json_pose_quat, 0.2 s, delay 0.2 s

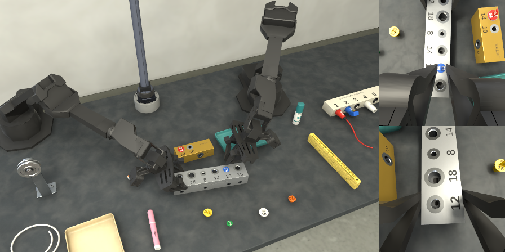R 418 78 834, -1 53 -85, 100 1 0, 56. L 406 226 885, 0 -40 -92, -100 0 0, 14. Camera 1034 -1 1693, -70 12 -71, 17 98 -1
{"right": {"position": [0.418, 0.078, 0.834], "rotation": [0.195, -0.676, -0.685, -0.192], "gripper": 0.056}, "left": {"position": [0.406, 0.226, 0.885], "rotation": [0.146, 0.692, -0.693, 0.143], "gripper": 0.014}}

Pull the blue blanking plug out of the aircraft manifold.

{"right": {"gripper": 0.046}, "left": {"position": [0.407, 0.228, 0.871], "rotation": [0.139, 0.698, -0.690, 0.134]}}
